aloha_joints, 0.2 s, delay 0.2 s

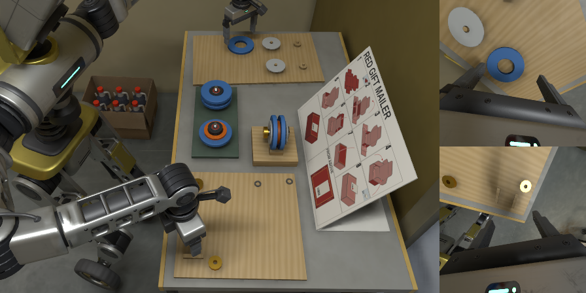R joints 108 41 -108 93 -76 83 -1, 481 -198 142, 0 0 -100, 76 -65 0, 81. L joints 102 91 -106 80 -89 86 -43, 341 593 76, 0 -1 -100, -53 -85 1, 110. Torso joints 417. Base. Camera 665 -483 909, -21 56 -80, 94 35 0
[1.773, 1.594, -1.852, 1.403, -1.556, 1.493, -0.747, 1.00, 1.890, 0.709, -1.890, 1.616, -1.335, 1.454, -0.012, 0.74, 0.417, 0.000, 0.000, 0.000]

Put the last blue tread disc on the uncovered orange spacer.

[1.710, 1.566, -1.893, 1.313, -1.524, 1.396, -0.795, 1.00, 1.890, 0.708, -1.891, 1.616, -1.335, 1.454, -0.012, 0.74, 0.417, 0.000, 0.000, 0.000]
